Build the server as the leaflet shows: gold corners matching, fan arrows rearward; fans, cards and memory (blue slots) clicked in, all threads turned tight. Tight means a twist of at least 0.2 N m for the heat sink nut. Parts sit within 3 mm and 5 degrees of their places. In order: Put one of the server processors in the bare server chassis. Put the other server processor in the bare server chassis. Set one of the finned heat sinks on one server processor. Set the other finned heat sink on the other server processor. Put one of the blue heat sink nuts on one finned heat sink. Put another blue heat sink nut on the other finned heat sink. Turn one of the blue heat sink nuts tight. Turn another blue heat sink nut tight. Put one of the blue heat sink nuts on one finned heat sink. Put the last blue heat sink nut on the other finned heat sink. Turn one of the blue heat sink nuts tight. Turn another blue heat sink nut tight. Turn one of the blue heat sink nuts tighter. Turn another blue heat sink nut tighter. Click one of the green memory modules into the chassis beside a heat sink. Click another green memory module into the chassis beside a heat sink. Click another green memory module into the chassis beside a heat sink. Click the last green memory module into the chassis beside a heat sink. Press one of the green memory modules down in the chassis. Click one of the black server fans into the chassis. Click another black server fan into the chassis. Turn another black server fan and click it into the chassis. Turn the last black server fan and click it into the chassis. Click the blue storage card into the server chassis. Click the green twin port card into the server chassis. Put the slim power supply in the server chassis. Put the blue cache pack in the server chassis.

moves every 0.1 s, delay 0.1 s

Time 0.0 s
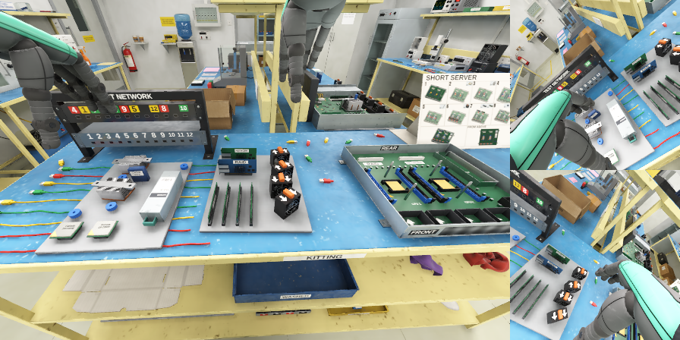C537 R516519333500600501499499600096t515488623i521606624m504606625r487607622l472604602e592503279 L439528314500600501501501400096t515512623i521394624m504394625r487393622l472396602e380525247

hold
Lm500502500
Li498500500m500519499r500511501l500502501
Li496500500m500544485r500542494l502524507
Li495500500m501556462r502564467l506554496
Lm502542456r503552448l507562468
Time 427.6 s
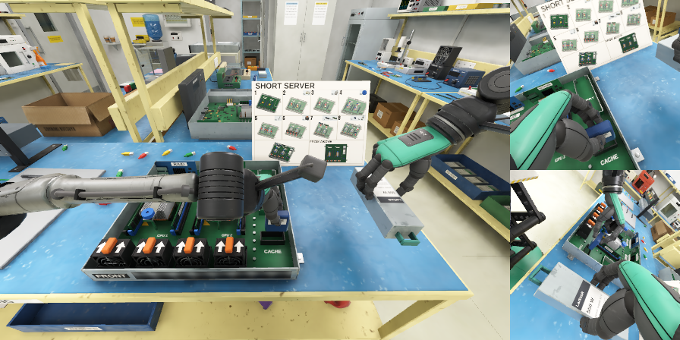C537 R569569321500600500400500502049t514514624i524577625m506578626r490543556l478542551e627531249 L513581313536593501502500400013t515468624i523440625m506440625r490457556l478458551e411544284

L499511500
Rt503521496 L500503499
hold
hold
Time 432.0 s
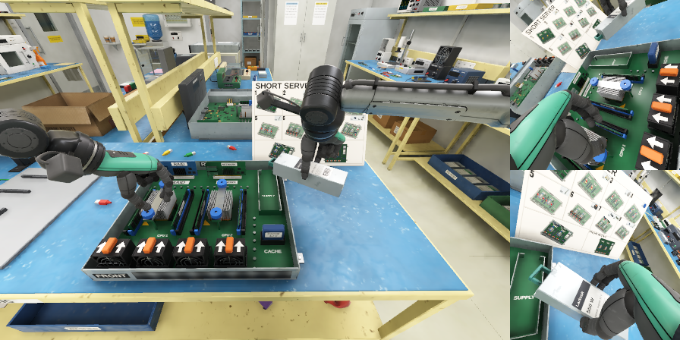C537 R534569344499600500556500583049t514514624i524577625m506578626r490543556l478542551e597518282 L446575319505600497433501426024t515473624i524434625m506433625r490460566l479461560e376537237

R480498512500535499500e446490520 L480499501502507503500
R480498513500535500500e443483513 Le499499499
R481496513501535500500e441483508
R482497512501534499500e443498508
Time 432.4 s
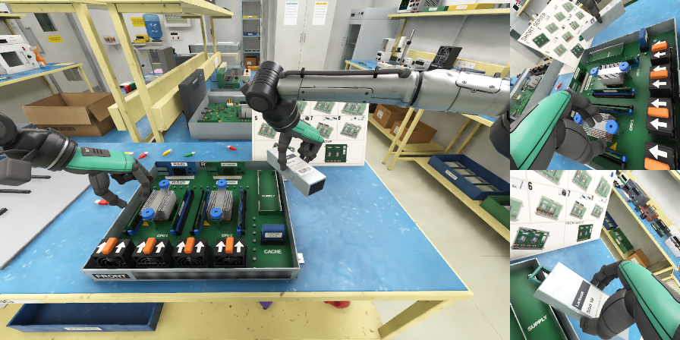C537 R526569349499600501590500544049t514514624i524577625m506578626r490543556l478542551e575514290 L436575320500600500424500435024t515473624i524434625m506433625r490460566l479461560e376536233

R485496511501528499500e453507505
R489498508500521500500e463512505
R494497505501512500500t502521497e479506501
hold
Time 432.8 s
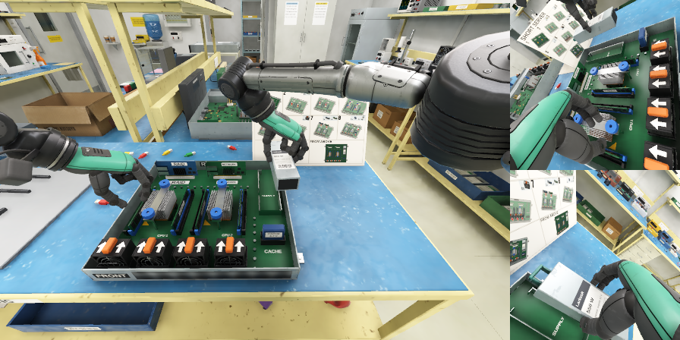C538 R519568354500600502600500505049t514514624i524577625m506578626r490543556l478542551e555515292 L436575320500600500424500435024t515473624i524434625m506433625r490460566l479461560e376536233

hold
hold
hold
hold
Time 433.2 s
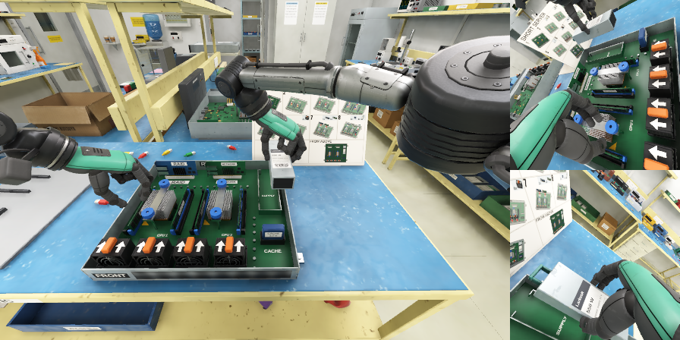C537 R518569354500600502600500501049t515514625i524577625m506578626r490543556l478542551e552516293 L436575320500600500424500434024t515473624i524434625m506433625r490460566l479461560e376536233

B501503501
B504510502
B505516504
B504513503
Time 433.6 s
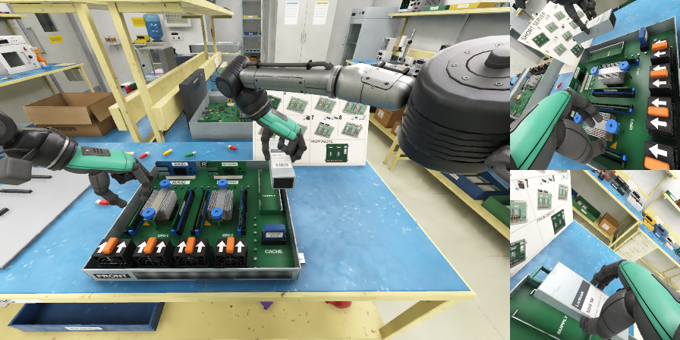C537 R518569354500600502600500501049t515514625i524577625m506578626r490543556l478542551e552516293 L436574320500600500424500434024t515473624i524434625m506433625r490460566l479461560e375536234

hold
hold
hold
hold
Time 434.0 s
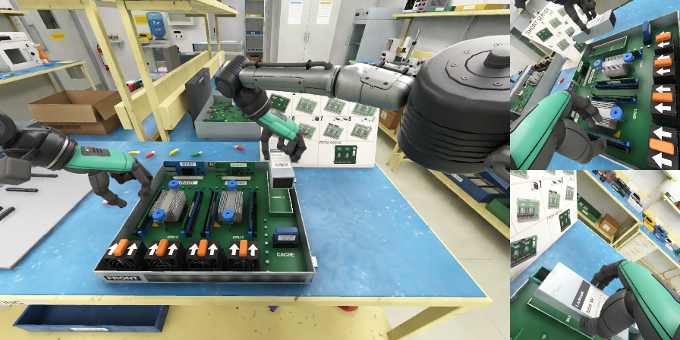C538 R519569354501600502600499501049t515514625i524577625m506577626r490543556l478542551e554516292 L436575320500600500425500434024t515473624i524434625m506433625r490460566l479461560e377536233

hold
hold
hold
hold
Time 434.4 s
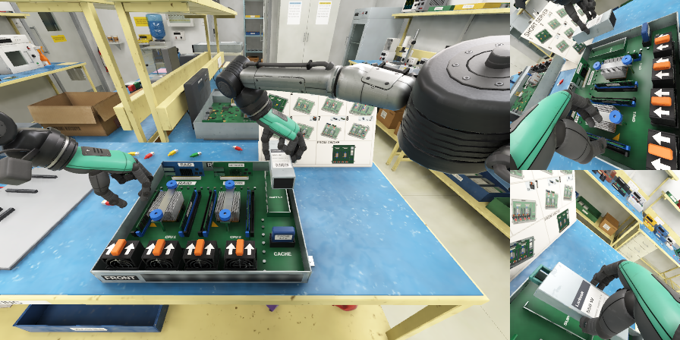C538 R519569354501600502600499501049t515514625i524577625m506577626r490543556l478542551e553516292 L436575320500600500424500434024t515473624i524434625m506433625r490460566l479461560e376536233

hold
R501497499
R499500499
R499511499
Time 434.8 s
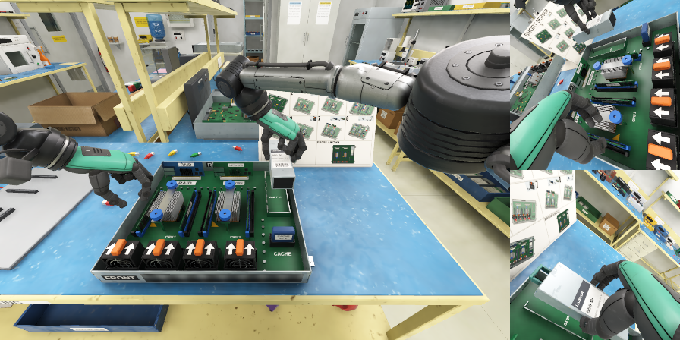C537 R519569354500600502600500501049t515514625i524577625m506577626r490543556l478542551e552516292 L436575320500600500424500434024t515473624i524434625m506433625r490460566l479461560e375536233

R500524499
R501531499
R501532499
R501525499
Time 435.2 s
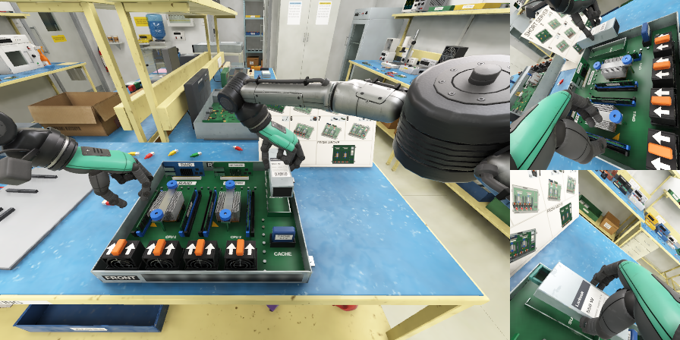C537 R519578354501600502600499501049t515514625i524577625m506577626r490543556l478542551e553520294 L436575320500600500424500434024t515473624i524434625m506433625r490460566l479461560e376536233

R500517499
R500506499
hold
R500497499
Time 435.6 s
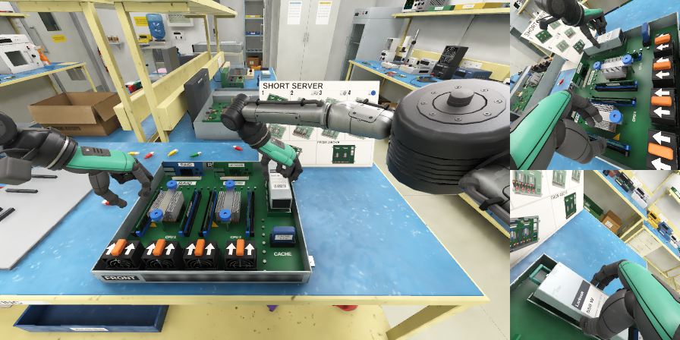C538 R519586354501600502600499501049t515514625i524577625m506577626r490543556l478542551e553525294 L436575320500600500424500434024t515473624i524434625m506433625r490460566l479461560e376536233

hold
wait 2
R499497499
hold
hold
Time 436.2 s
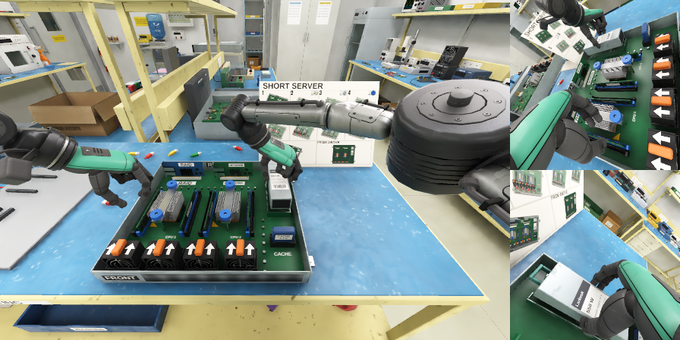C537 R519586354500600502600499501049t515514625i524577625m506577626r490543556l478542551e553525294 L436575320500600500424500434024t515473624i524434625m506433625r490460566l479461560e376536233

R500497499
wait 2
R499499500500501500500
R498501500499501500500
R498505500
R500507500e498502500
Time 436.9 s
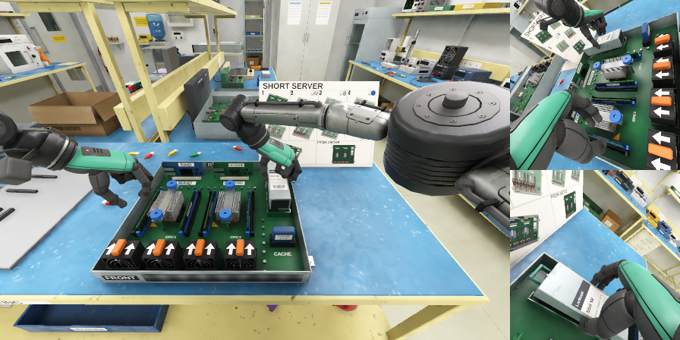C537 R518587354501600502600499500049t515514625i524577625m506577626r490543556l478542551e552526294 L436575320500600500424500434024t515473624i524434625m506433625r490460566l479461560e376536233

R500508500e498502500
R500508499e499503500
R500507499e500503500
R500506499
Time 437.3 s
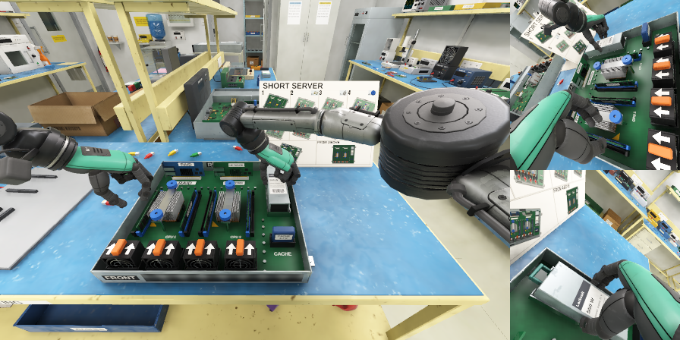C537 R518591354501600501600499500049t515514625i523577625m506578626r490543556l478542551e551527295 L436575320500600500424500434024t515473624i524434625m506433625r490460566l479461560e376536233

hold
R500499499
hold
hold
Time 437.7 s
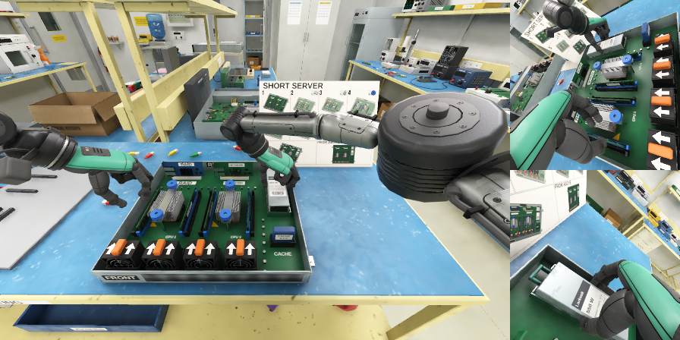C537 R518593354501600501600499500049t515513625i524577625m506577626r490543556l478542551e551528295 L436575320500600500424500434024t515473624i524434625m506433625r490460566l479461560e376536233

R500500500t501515498i499493499m500493498 L502482501t500504500i500496500m500496500
Rt500504500i500498500m500498500 L503466502500501500500t500510500i500490500m500490500
Rt500499500i500501500m500501500 L503459502t501512500i500488500m500488500
R501498500t500499500i500501500m500502500 L503464502500501500500
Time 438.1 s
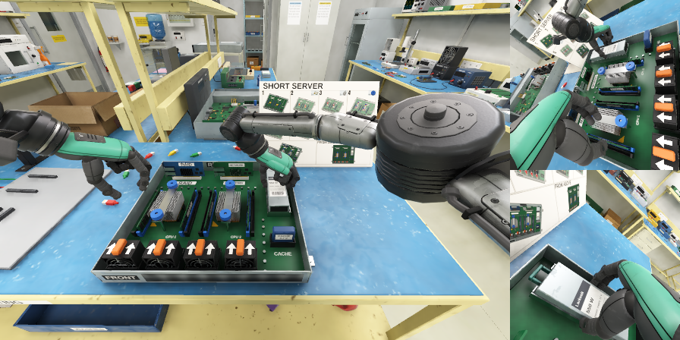C537 R518593354501600501600499500050t515513625i524578625m506577626r490543556l478542551e551528295 L437566320500600500424500435036t514479624i524427625m506427625r490460566l479461560e376535235

R501489500t500498500i500502500m500503500 L502477501
R502478499500498501500t500498500i500502500m500503500
R509471494500487501500t500497500i500504500m500505500r500499502l500499501
R518471488500476501500t500499500r500497503l500498504
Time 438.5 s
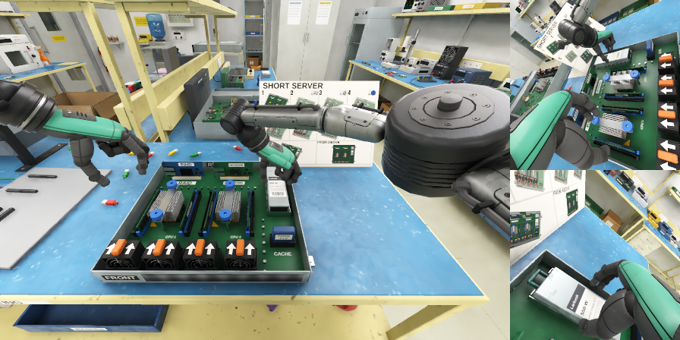C538 R518587354500600502600500503055t515510625i524580625m507581626r490543556l478542551e552526295 L437558321500600500424500435049t515485624i524421625m506421625r490460566l479461560e377534238

R525476484500469501500m500502500r500498507l501497504e556468489 L501499499
R526482482499466501500r500500505l501499505e557473483
R526486481499464500500t500501500r500500503e557479479
R525487481499464500500r500500502l500500502e557486475
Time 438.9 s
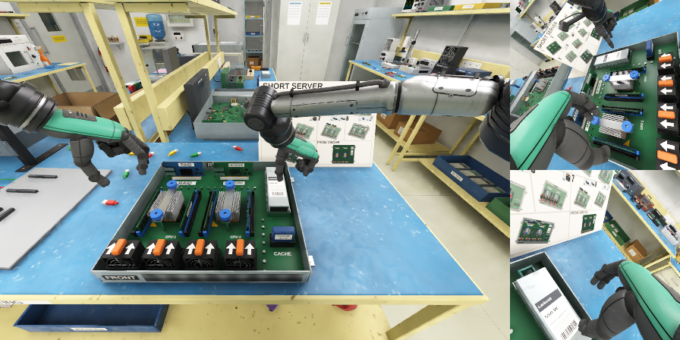C537 R528578348499600501589500546059t515509625i524583625m507583626r490541562l479539556e573514291 L437558321500600500424500435049t515485624i524421625m506421625r490460566l479461560e376534238

R525487482500464500500r500500502l500500502e557491470
R526487482500464500500r500500502e555496466
R526487482499464500500r500500502l500500502e554502462
R526486482499464500500e553508457
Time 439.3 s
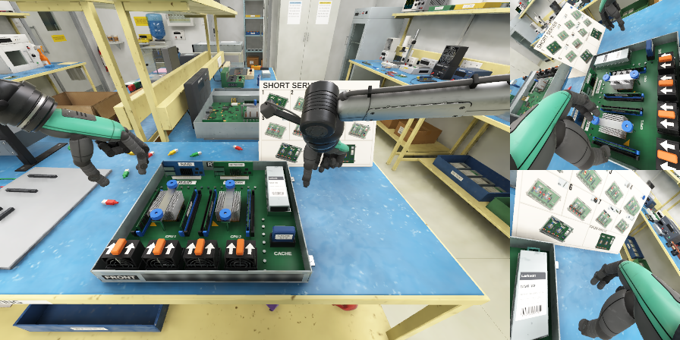C538 R539573341500600501554499584058t515510625i524583625m507583626r490541564l478540558e597510279 L437558321500600500424500435049t515485624i524421625m506421625r490460566l479461560e377534238

R526487482499464501500r500499501e549515454
R525486483500464501500r500499501l501500501e544519452
R525486483500464500500
R526486483500464500500
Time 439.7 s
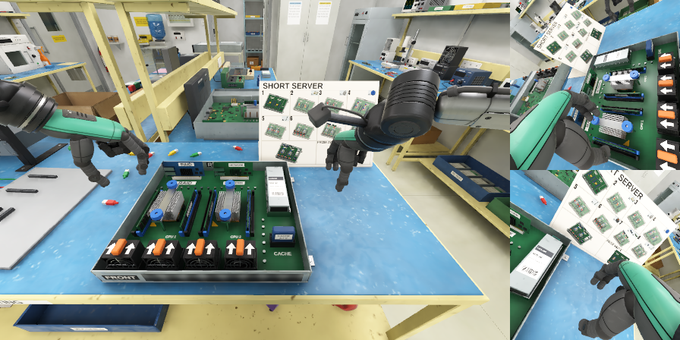C537 R550567334499600500505500600058t515510625i524583625m507583626r490540566l479539559e618515261 L437558321500600500424500435049t515485624i524421625m506421625r490460566l479461560e377534238

R526487483500463500500
R526487483500463500500
R526487483500464500500
R525487484500465500500
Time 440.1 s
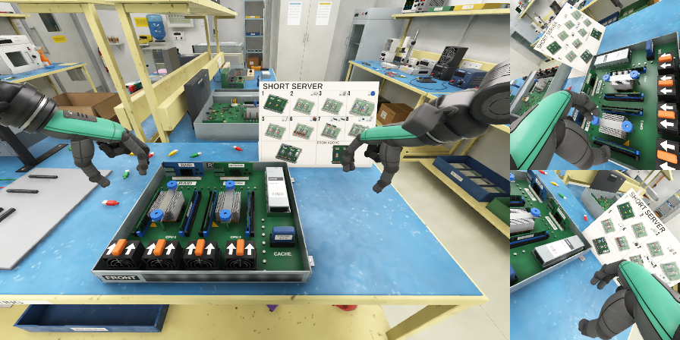C537 R561562327499600500455499589058t515510625i524583625m507583626r490540566l479539560e628525244 L437558321500600500424500435049t515485624i524421625m506421625r490460566l479461560e377534238

R522489486499470499500
R516492490499477499500
R509495495500487500500
R503498498500495500500
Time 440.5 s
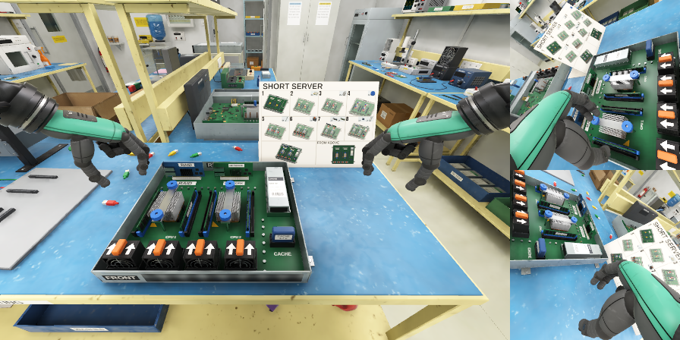C537 R569558322500600500425500566058t515510625i524583625m507583626r490540566l479539560e630530237 L437558321500600500424500435049t515485624i524421625m506421625r490460566l479461560e377534238

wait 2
R500500500
hold
R501501500
hold
